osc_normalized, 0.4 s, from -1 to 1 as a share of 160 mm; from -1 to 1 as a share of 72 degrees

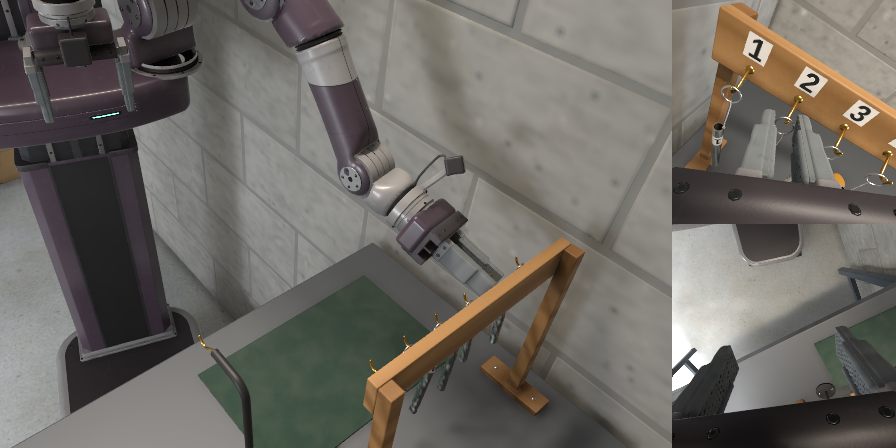R 282 53 378, 0 0 -100, 0 100 0, 94. L 657 486 253, 84 43 -32, 52 -81 27, 19. Base. Camera 1062 65 810, -68 33 -66, 38 92 6

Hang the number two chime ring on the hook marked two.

[0.000, 0.000, 0.000, 0.000, 0.000, 0.000, -1.00, -0.002, 0.000, -0.001, 0.000, 0.000, 0.000, 0.36, 0.000, 0.000, 0.000]
